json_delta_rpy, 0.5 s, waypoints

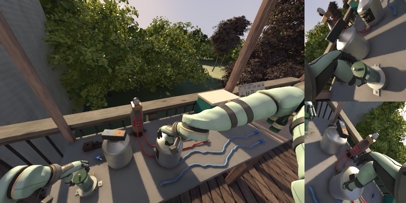R 379 -142 272, 0 0 -100, 93 36 0, 63, tips 12 1 104, 20 77 105, 5 77 106. L 384 246 134, 1 1 -100, -77 63 0, 47, tips 13 -9 105, 20 -69 105, 5 -68 105. Base. Camera 112 -19 666, 83 -19 -53, -21 -98 1

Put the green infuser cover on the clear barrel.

{"right": {"position": {"x": 0.0, "y": -0.3, "z": 0.1}, "grip": 0.78, "thumb": {"thumb_x": 0.0, "thumb_y": 0.2, "thumb_z": 0.0}, "index": {"index_x": -0.1, "index_y": -0.2, "index_z": 0.0}}, "left": {"position": {"x": 4.2, "y": 1.8, "z": 35.1}, "rotation": {"roll": 0.1, "pitch": 0.1, "yaw": -0.2}, "grip": 0.78, "thumb": {"thumb_x": 0.0, "thumb_y": 7.5, "thumb_z": 0.0}, "index": {"index_x": 0.0, "index_y": -8.9, "index_z": 0.0}, "middle": {"middle_x": 0.0, "middle_y": -9.8, "middle_z": 0.0}}, "base": {"forward": 0.2, "left": -0.1, "turn_left": 0.1}}
